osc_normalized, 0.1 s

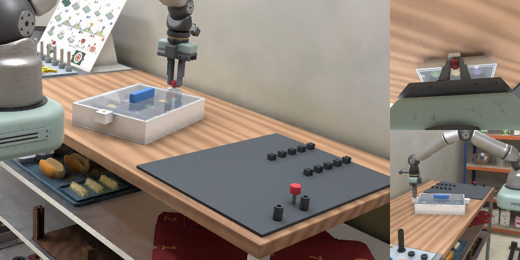R 666 206 88, 0 0 -100, 33 -94 0, 20. Base. Camera -457 -1086 499, 65 69 -31, 74 -66 8

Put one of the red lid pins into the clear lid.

[0.000, 0.000, -0.015, 0.000, 0.000, 0.000, 1.00, 0.000, 0.000, 0.000]
